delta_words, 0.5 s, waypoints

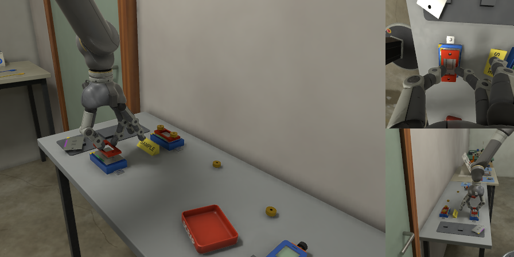R -231 381 742, 0 100 0, 74 0 68, 18, tips 0 -20 176, 30 98 175, 0 22 178, -30 98 175. Camera 457, 2 41 91, 100 -4 0

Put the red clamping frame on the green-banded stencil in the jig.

R down 11 close 15t500508497i500500500m500486495r500500500
